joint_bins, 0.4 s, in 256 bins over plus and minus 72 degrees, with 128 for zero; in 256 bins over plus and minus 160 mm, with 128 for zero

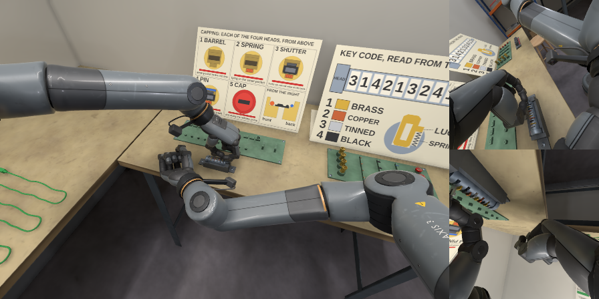R joints 64 25 -95 99 -37 -52 -42, 529 191 918, 81 37 46, 16 61 -78, 0, tips 38 63 102, 25 42 64, 6 40 65, -13 37 59. L joints 89 60 -91 104 125 -45 -47, 537 49 865, 0 1 -100, 4 100 1, 0, tips 17 -39 108, 24 -50 109, 6 -44 66, -13 -42 59. Torso joints 567. Base. Head 6 46. Camera 130 8 1322, 69 7 -72, 10 -99 0

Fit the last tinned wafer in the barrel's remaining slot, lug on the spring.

128 128 128 128 128 128 128 0 128 128 128 128 128 128 128 128 128 128 128 128 127 128 128 127 128 128 128 0 128 128 128 128 128 128 128 128 128 128 128 128 128 128 128 128 128 128
